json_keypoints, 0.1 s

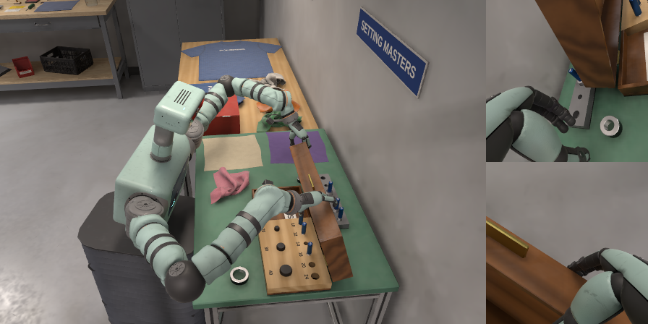R 603 -121 1066, 27 41 -87, 89 24 39, 81, tips 13 -10 103, 18 90 104, 3 90 105. L 534 300 975, 0 -1 -100, -87 49 0, 30, tips 12 -18 105, 17 -60 105, 4 -61 105. Base. Camera 539 -955 1847, -14 79 -60, 99 16 -2
{"right": {"points": [569.9, -170.4, 1170.0, 557.8, -132.6, 1046.1, 647.3, -108.9, 1085.4], "thumb": [12.9, -10.4, 103.3], "index": [18.0, 89.9, 103.9], "middle": [3.4, 89.6, 105.3]}, "left": {"points": [534.3, 300.5, 1095.1, 512.5, 311.7, 975.0, 555.9, 287.6, 975.2], "thumb": [12.3, -18.3, 104.7], "index": [17.4, -60.5, 105.3], "middle": [3.7, -60.5, 105.0]}, "base": [0.0, 0.0, 0.000]}

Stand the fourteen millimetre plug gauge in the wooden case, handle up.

{"right": {"points": [543.0, -178.4, 1162.8, 536.6, -138.0, 1039.2, 623.9, -114.4, 1083.4], "thumb": [13.1, -9.9, 103.9], "index": [18.0, 92.5, 101.8]}, "left": {"points": [555.4, 302.4, 1094.6, 533.7, 314.1, 974.5, 577.5, 290.4, 974.7], "thumb": [12.0, -18.1, 104.2], "index": [17.4, -60.6, 105.4], "middle": [3.8, -60.2, 105.4]}}
